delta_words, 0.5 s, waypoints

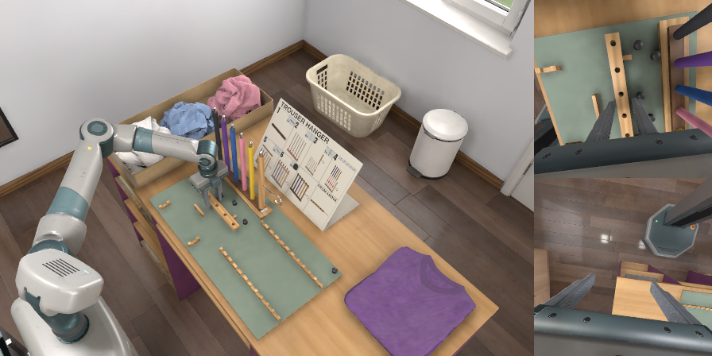R 119 1129 154, 0 100 0, -62 0 79, 128. L -199 1403 1028, 0 100 0, 79 0 62, 40. Base. Camera 1442, 0 78 63, 100 0 0

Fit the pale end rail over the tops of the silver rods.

L down 8 away 1 tipaway 0 close 40 B500500500
